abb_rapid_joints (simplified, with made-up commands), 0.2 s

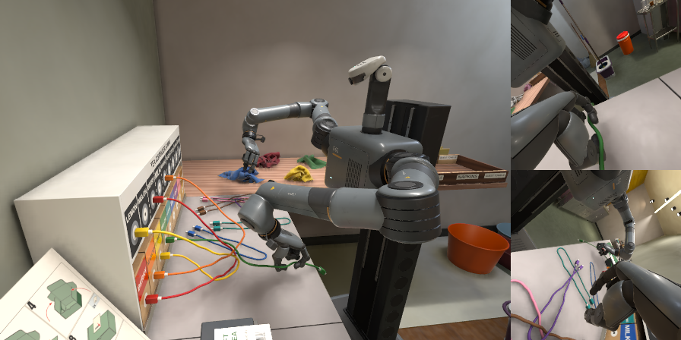R joints 95 133 -98 126 152 -66 -108, 382 -341 178, 40 16 -90, -13 98 12, 12, tips 17 26 124, 25 67 125, 6 43 74, -13 40 67. L joints 80 67 -85 119 125 -86 -108, 382 175 41, 0 1 -100, 99 16 0, 8, tips 18 -29 107, 25 -63 108, 6 -44 68, -13 -41 61. Torso joints 552. Base. Camera 654 765 567, -26 -91 -33, -96 27 1
T_ROB_R: MoveAbsJ [94.8,133.2,-98.3,126.0,151.6,-65.9,-107.9], v10, fine, tool0;
T_ROB_R: g_MoveTo 12.5;
T_ROB_R: Set_thumb [16.7,26.3,124.0];
T_ROB_R: Set_index [25.3,67.0,125.2];
T_ROB_R: Set_middle [5.6,43.5,74.5];
T_ROB_R: Set_ring [-13.1,40.3,66.7];
T_ROB_L: MoveAbsJ [80.4,67.2,-85.2,119.4,125.1,-86.4,-108.0], v10, fine, tool0;
T_ROB_L: g_MoveTo 7.7;
T_ROB_L: Set_thumb [17.6,-29.4,106.9];
T_ROB_L: Set_index [25.5,-63.4,108.1];
T_ROB_L: Set_middle [5.6,-43.7,68.2];
T_ROB_L: Set_ring [-13.3,-40.5,60.6];
Set_torso [552.4];
Set_base [0.0,0.0,0.0];

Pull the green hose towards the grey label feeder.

T_ROB_R: g_MoveTo 12.8;
T_ROB_R: Set_thumb [16.8,26.3,124.0];
T_ROB_R: Set_index [25.1,67.0,125.2];
T_ROB_R: Set_middle [5.6,43.5,74.6];
T_ROB_R: Set_ring [-13.1,40.6,66.7];
T_ROB_L: MoveAbsJ [81.9,68.5,-83.4,120.1,127.6,-88.4,-107.2], v150, fine, tool0;
T_ROB_L: g_MoveTo 8.1;
T_ROB_L: Set_thumb [17.6,-28.3,106.9];
T_ROB_L: Set_index [25.8,-63.5,107.8];
T_ROB_L: Set_middle [5.6,-43.7,69.6];
T_ROB_L: Set_ring [-13.3,-40.5,62.6];
Set_base [0.2,0.0,0.0];
